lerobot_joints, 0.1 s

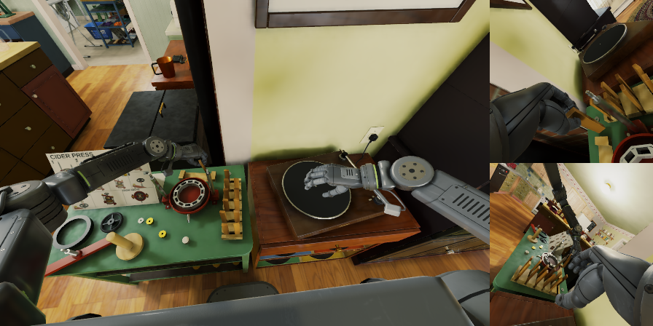R joints -35 72 20 126 120 -46 -64, 360 -239 342, 14 37 -92, 34 86 39, 49, tips 12 8 104, 17 69 105, 3 70 105, -11 70 102, -23 72 92. L joints 64 40 -87 75 114 -32 -61, 589 124 224, 17 -16 -97, -34 92 -21, 5, tips 13 -30 104, 20 -48 105, 5 -48 105, -8 -35 47, -18 -35 43. Torso joints 864. Base. Head -6 52. Camera 129 -8 788, 62 -6 -78, -10 -99 0
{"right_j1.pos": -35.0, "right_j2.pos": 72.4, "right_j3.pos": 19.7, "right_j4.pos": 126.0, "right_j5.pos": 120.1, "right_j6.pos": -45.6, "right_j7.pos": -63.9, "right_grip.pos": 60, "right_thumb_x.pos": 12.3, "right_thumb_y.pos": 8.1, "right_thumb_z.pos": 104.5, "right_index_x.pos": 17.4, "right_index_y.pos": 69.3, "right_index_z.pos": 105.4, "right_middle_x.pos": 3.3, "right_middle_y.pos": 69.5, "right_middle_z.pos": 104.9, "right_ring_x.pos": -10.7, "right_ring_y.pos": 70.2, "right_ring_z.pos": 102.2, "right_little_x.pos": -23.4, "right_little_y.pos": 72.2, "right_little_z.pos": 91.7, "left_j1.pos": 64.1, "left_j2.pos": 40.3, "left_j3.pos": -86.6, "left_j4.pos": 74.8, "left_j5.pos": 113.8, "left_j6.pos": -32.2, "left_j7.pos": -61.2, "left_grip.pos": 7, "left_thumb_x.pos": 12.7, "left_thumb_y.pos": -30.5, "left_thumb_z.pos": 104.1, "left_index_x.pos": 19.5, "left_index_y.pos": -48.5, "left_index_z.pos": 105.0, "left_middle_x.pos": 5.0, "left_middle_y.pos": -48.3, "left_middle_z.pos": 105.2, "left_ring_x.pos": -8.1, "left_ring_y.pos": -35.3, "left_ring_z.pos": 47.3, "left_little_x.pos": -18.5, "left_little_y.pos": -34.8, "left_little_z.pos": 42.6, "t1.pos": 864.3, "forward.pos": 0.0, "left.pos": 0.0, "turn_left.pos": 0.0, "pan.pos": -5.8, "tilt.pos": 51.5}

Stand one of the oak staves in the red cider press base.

{"right_j1.pos": -34.9, "right_j2.pos": 72.5, "right_j3.pos": 19.6, "right_j4.pos": 125.9, "right_j5.pos": 120.1, "right_j6.pos": -45.5, "right_j7.pos": -63.9, "right_grip.pos": 60, "right_thumb_x.pos": 12.5, "right_thumb_y.pos": 8.5, "right_thumb_z.pos": 104.4, "right_index_x.pos": 17.3, "right_index_y.pos": 68.8, "right_index_z.pos": 105.4, "right_middle_x.pos": 3.3, "right_middle_y.pos": 69.5, "right_middle_z.pos": 104.9, "right_ring_x.pos": -10.7, "right_ring_y.pos": 70.3, "right_ring_z.pos": 102.2, "right_little_x.pos": -23.5, "right_little_y.pos": 72.3, "right_little_z.pos": 91.7, "left_j1.pos": 56.1, "left_j2.pos": 42.7, "left_j3.pos": -77.0, "left_j4.pos": 71.0, "left_j5.pos": 123.7, "left_j6.pos": -44.8, "left_j7.pos": -85.7, "left_grip.pos": 0, "left_thumb_x.pos": 14.5, "left_thumb_y.pos": -42.8, "left_thumb_z.pos": 99.8, "left_index_x.pos": 18.4, "left_index_y.pos": -42.2, "left_index_z.pos": 102.5, "left_middle_x.pos": 5.0, "left_middle_y.pos": -42.9, "left_middle_z.pos": 102.6, "left_ring_x.pos": -8.1, "left_ring_y.pos": -35.5, "left_ring_z.pos": 47.2, "left_little_x.pos": -18.0, "left_little_y.pos": -34.9, "left_little_z.pos": 43.3, "t1.pos": 864.4, "forward.pos": 0.0, "left.pos": 0.0, "turn_left.pos": 0.0, "pan.pos": -5.8, "tilt.pos": 51.5}
